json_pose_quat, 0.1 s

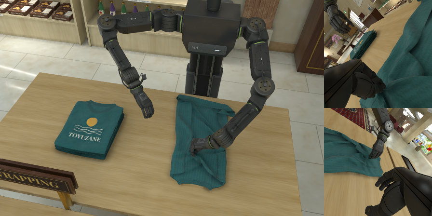R 440 -247 992, 0 0 -100, 59 81 0, 44, tips 13 11 105, 17 68 105, 3 67 105, -11 67 102, -23 69 92. L 540 19 868, 7 -12 -99, 26 96 -10, 0, tips 10 -39 104, 18 -39 105, 3 -42 107, -11 -38 102, -24 -40 92. Base. Camera 1432 15 2055, -69 -13 -71, -20 98 1
{"right": {"position": [0.440, -0.247, 0.992], "rotation": [0.000, -0.310, -0.951, -0.002], "gripper": 0.044, "thumb": [0.013, 0.011, 0.105], "index": [0.017, 0.068, 0.105], "middle": [0.003, 0.067, 0.105], "ring": [-0.011, 0.067, 0.102], "little": [-0.023, 0.069, 0.092]}, "left": {"position": [0.540, 0.019, 0.868], "rotation": [0.044, 0.129, 0.989, -0.057], "gripper": 0.000, "thumb": [0.010, -0.039, 0.104], "index": [0.018, -0.039, 0.105], "middle": [0.003, -0.042, 0.107], "ring": [-0.011, -0.038, 0.102], "little": [-0.024, -0.040, 0.092]}, "base": [0.000, 0.000, 0.000]}

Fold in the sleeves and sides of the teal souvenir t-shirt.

{"right": {"index": [0.018, 0.068, 0.106], "middle": [0.003, 0.068, 0.105], "little": [-0.023, 0.070, 0.092]}, "left": {"position": [0.543, 0.008, 0.865], "rotation": [0.048, 0.125, 0.990, -0.055], "thumb": [0.017, -0.070, 0.084], "index": [0.015, -0.020, 0.094], "middle": [0.005, -0.029, 0.099], "little": [-0.023, -0.040, 0.092]}}
